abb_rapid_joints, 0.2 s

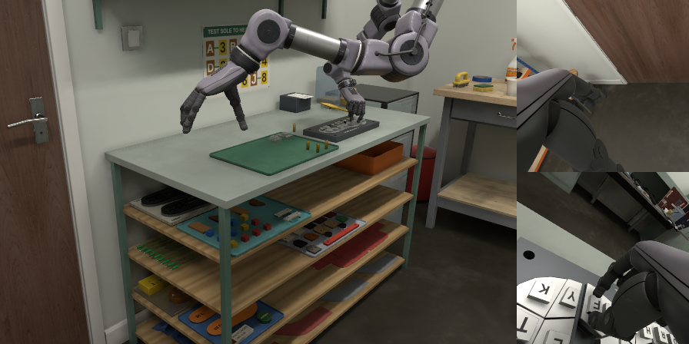R joints -23 47 56 85 -83 -165, 35 -565 896, 4 7 -100, -51 86 4, 8, tips 14 30 124, 22 61 125, 5 45 63, -12 43 56, -28 40 51. L joints 22 22 85 23 -70 -2, 592 424 1133, 0 0 -100, -100 0 0, 96, tips 15 12 123, 26 -105 124, 5 -106 125, -16 -106 122, -40 -102 103. Torso joints 727. Base. Camera 551 1392 1389, -5 -94 -35, -100 5 1
T_ROB_R: MoveAbsJ [-23.4,46.9,55.5,85.1,-82.9,-164.9], vmax, fine, tool0;
T_ROB_R: g_MoveTo 8.4;
T_ROB_R: Set_thumb [14.2,29.8,124.1];
T_ROB_R: Set_index [21.7,61.3,125.3];
T_ROB_R: Set_middle [5.0,45.0,63.0];
T_ROB_R: Set_ring [-11.7,42.6,55.8];
T_ROB_R: Set_little [-27.7,39.9,50.9];
T_ROB_L: MoveAbsJ [22.0,22.5,84.7,23.1,-70.1,-2.2], vmax, fine, tool0;
T_ROB_L: g_MoveTo 96.0;
T_ROB_L: Set_thumb [15.0,12.0,123.1];
T_ROB_L: Set_index [25.9,-105.4,124.4];
T_ROB_L: Set_middle [5.0,-106.2,125.3];
T_ROB_L: Set_ring [-16.1,-106.3,121.7];
T_ROB_L: Set_little [-39.7,-102.0,103.2];
Set_torso [726.7];
Set_base [0.0,0.0,0.0];

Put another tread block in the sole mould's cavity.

T_ROB_R: MoveAbsJ [-24.5,46.7,58.3,83.2,-81.8,-161.3], vmax, fine, tool0;
T_ROB_R: g_MoveTo 0.0;
T_ROB_R: Set_thumb [16.3,38.9,122.0];
T_ROB_R: Set_index [20.7,52.6,122.4];
T_ROB_R: Set_ring [-11.6,42.6,55.7];
T_ROB_R: Set_little [-27.5,40.0,50.9];
T_ROB_L: Set_thumb [15.0,11.9,123.1];
Set_base [0.0,0.1,0.0];
